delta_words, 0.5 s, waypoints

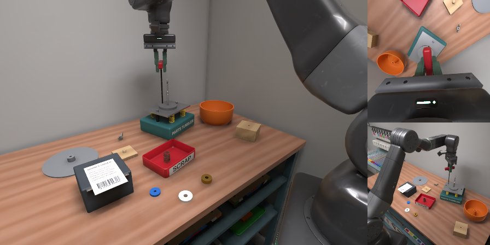R -86 127 766, 0 100 0, -100 0 -6, 16. Base. Camera 402, 0 42 91, 100 0 0

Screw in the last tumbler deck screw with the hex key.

R left 8 down 8 near 1 ccw 26 close 16 B500500500
